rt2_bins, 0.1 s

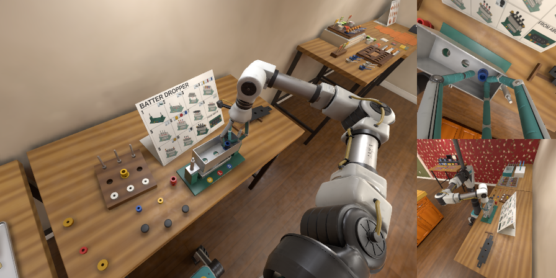R 430 -380 1009, -1 0 -100, 1 -100 0, 22, tips 0 -39 200, 6 3 199, -5 4 200. Base. Camera 159 73 1627, 41 -48 -78, -63 -77 13

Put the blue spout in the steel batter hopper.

0 127 128 142 128 128 128 223 128 128 128 128 128 128 128 128 128 128 128 128
